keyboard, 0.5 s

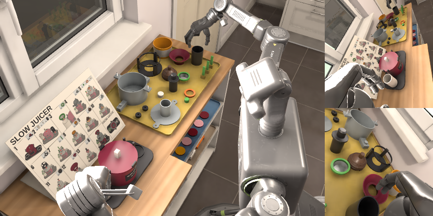R 176 1037 1372, 0 100 0, -99 0 -12, 68, tips 15 5 125, 24 88 126, 6 88 125, -10 40 66, -21 39 60. L -145 804 431, 0 100 0, 7 0 -100, 30, tips 15 -25 124, 24 -69 125, 6 -69 125, -10 -40 66, -21 -39 60. Base. Camera 1957, 0 74 68, 100 0 0

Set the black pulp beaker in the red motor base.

R> d1 f30 z5 thumb 0 -2 0 index 0 3 0 middle 0 3 0
